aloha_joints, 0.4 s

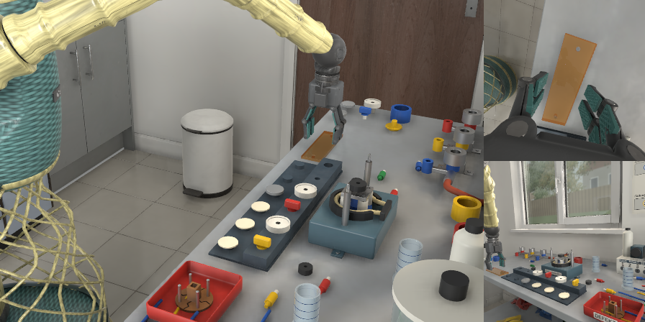R joints 119 -9 29 68 -26 -55 -28, 871 115 41, 0 0 -100, 91 -41 0, 67. Torso joints 554. Camera 680 -1482 747, -1 90 -45, 100 2 1
[2.072, -0.152, 0.507, 1.193, -0.457, -0.960, -0.492, 0.60, 0.554]

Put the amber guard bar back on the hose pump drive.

[2.045, -0.159, 0.495, 1.186, -0.460, -0.938, -0.489, 0.60, 0.554]
